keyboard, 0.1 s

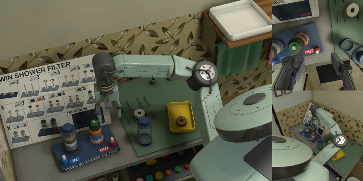R -145 1270 1132, 1 100 -1, 99 -1 14, 58. Base. Camera 1443, -2 71 70, 100 3 0

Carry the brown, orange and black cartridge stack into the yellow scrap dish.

> a15 f2 e2
